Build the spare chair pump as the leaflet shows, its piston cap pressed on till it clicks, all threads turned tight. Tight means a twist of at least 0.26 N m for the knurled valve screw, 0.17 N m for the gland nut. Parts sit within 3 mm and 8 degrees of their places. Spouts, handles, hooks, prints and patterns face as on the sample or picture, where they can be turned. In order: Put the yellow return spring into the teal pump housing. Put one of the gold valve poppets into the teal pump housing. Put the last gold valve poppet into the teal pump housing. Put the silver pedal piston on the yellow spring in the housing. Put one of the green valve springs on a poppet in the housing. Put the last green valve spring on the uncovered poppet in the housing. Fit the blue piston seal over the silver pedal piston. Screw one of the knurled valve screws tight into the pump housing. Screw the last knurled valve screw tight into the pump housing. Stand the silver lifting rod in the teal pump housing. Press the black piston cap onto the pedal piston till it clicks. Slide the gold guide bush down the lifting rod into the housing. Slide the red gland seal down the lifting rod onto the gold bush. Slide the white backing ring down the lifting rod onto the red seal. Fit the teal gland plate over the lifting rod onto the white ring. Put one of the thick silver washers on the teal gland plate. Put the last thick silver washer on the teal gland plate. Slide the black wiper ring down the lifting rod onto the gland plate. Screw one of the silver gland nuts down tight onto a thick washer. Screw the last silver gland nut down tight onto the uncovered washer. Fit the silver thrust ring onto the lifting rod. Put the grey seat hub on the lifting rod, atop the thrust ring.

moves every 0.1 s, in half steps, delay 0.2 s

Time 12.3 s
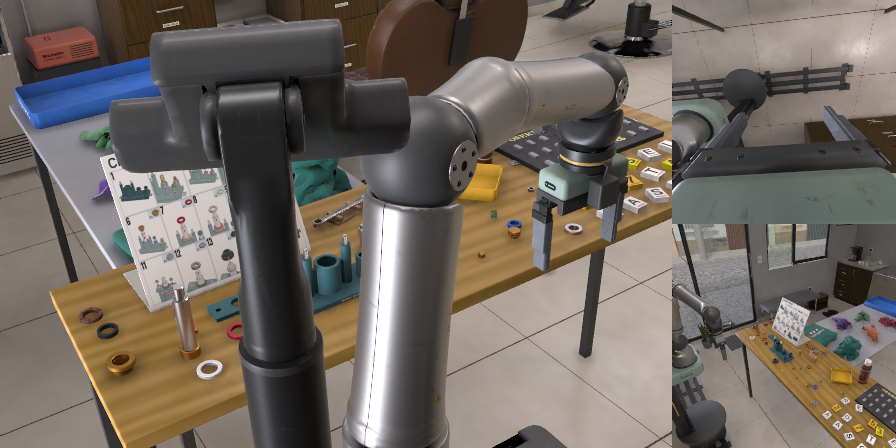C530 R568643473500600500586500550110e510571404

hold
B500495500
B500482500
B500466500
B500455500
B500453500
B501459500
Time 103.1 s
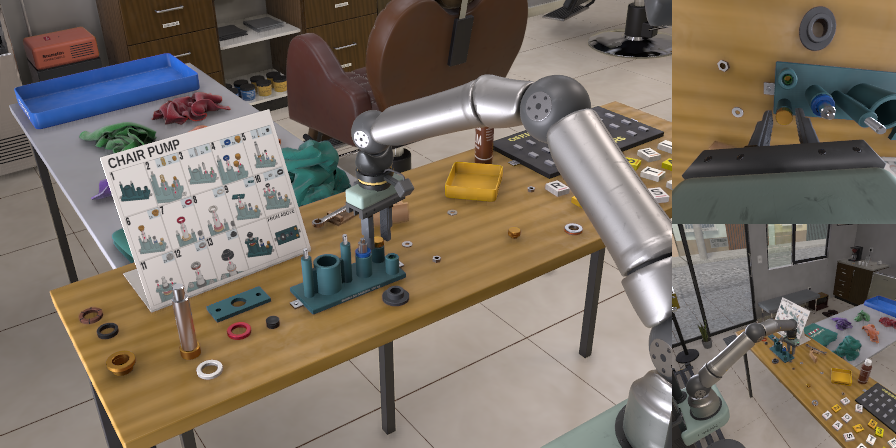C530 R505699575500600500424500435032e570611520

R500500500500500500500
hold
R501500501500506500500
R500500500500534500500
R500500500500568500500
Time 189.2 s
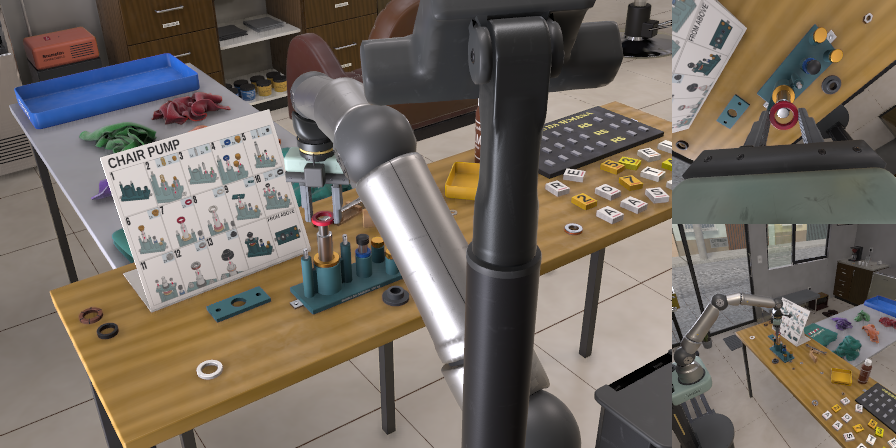C530 R480673554500600500598500480041e502598467

R500518500500504500500
R500508500500510500500
R500504500500518500500
R500504500500524500500
R500506500500528500500
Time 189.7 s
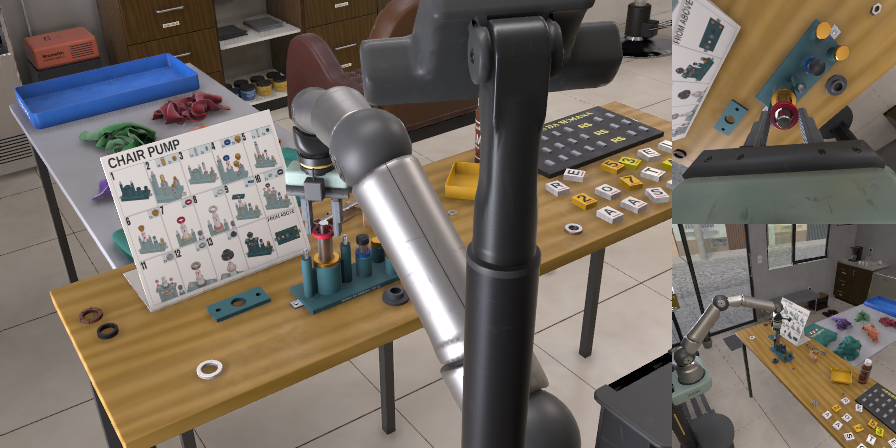C530 R480679554500600499597500474041e501599469

R500504500500528500500
R500508500500524500500
R500528500500516500500
R500548500
R500550500
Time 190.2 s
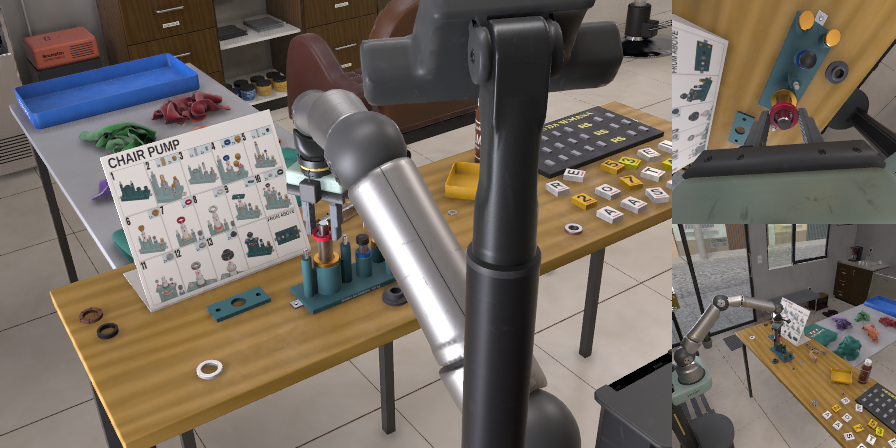C530 R480681554500600500588500452041e499600468

R500538500
R500526500
R499516499
R500506500
R500504500
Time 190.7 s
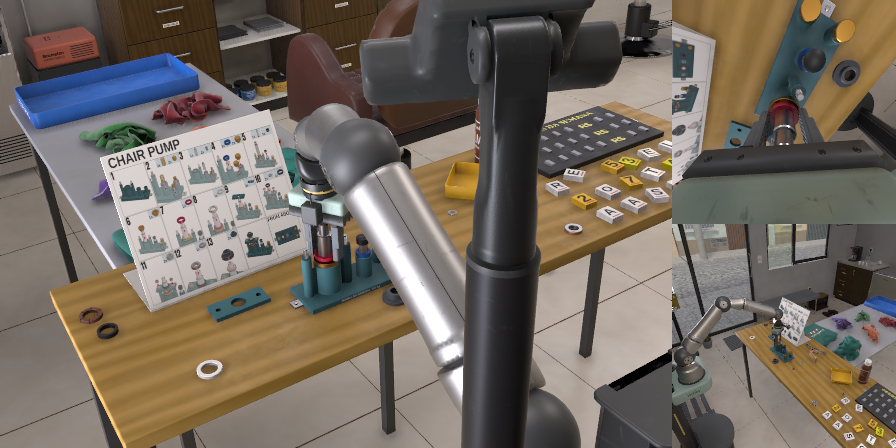C530 R480692554500600499587500451041e498603470

hold
hold
hold
R500500500500500500511
hold
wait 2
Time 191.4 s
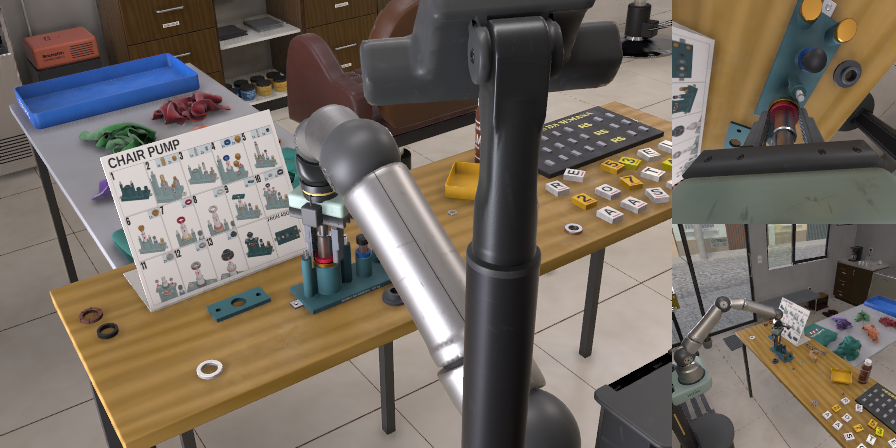C530 R480692554500600499587500451044e498603471

R500500500
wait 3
R500490500
R500478500
R500456500
R499438499
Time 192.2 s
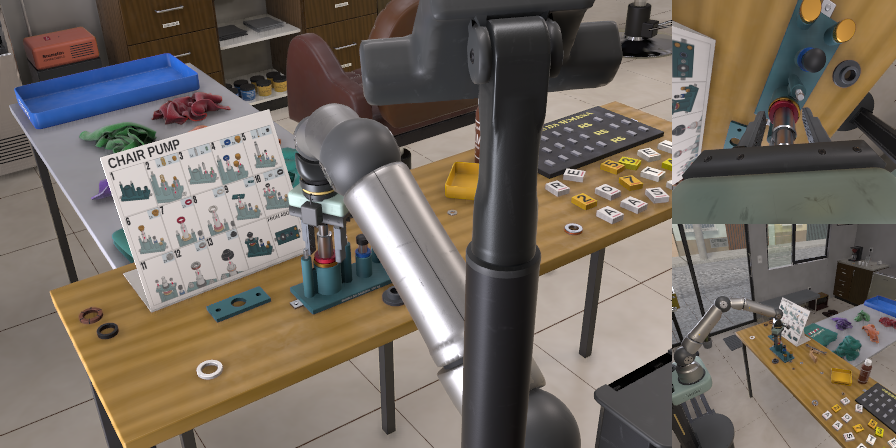C530 R480691554500600499587500451052e498603470

R497418497
R490412490
R468448464
R443492438500500500503
R433522428
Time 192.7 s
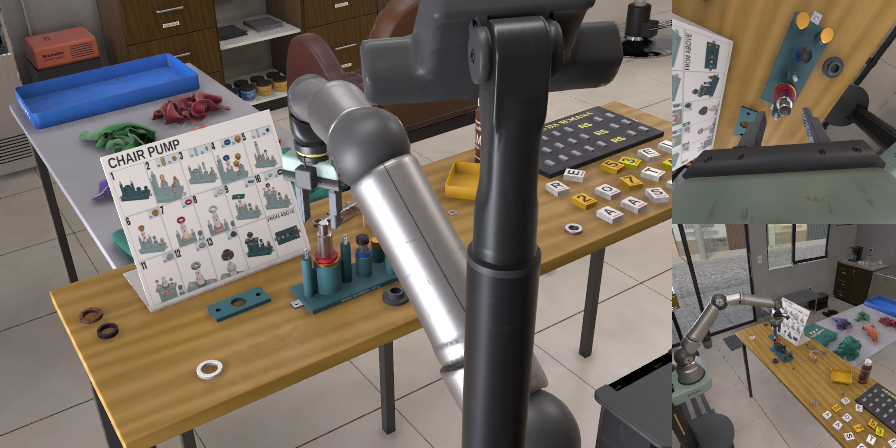C530 R478672552500600500587500451052e500598467

R433536428
R435542429e468494458
R436546431
R438546432
R438546432
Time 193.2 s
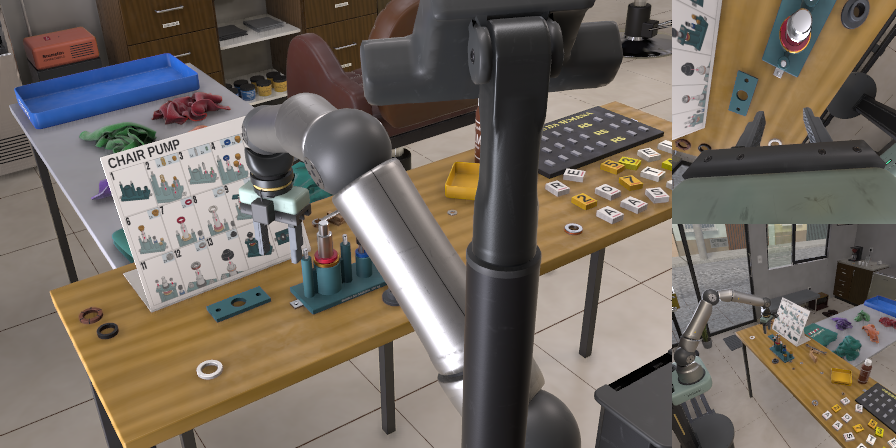C530 R460679533500600500587500451055e494593454

R438546432500500500503
R438548432
R438550432
R440550435
R449546446
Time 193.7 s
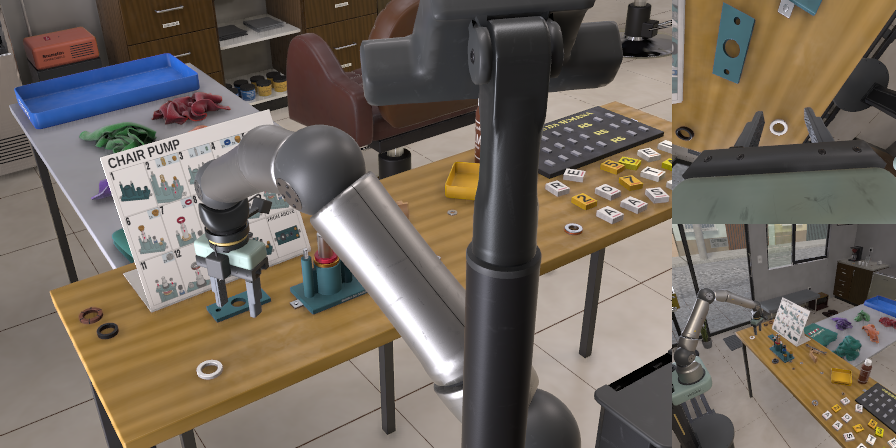C530 R443693514500600500587500451058e486594446

R461540457
R477532472
R487520488
R496510496
hold
